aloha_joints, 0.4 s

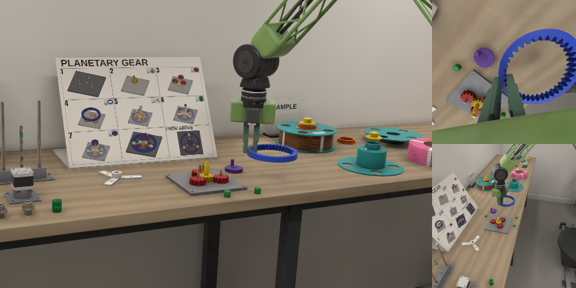R joints 4 38 100 0 42 53, 864 -50 60, 0 0 -100, -84 -54 0, 13. Torso joints 523. Base. Camera -38 1381 521, 56 -79 -25, -81 -59 6
[0.063, 0.671, 1.745, 0.000, 0.727, 0.933, 0.12, 0.523, 0.000, 0.000, 0.000]

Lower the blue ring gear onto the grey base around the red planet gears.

[-0.037, 0.707, 1.623, 0.000, 0.814, 1.033, 0.00, 0.523, 0.000, 0.000, 0.000]
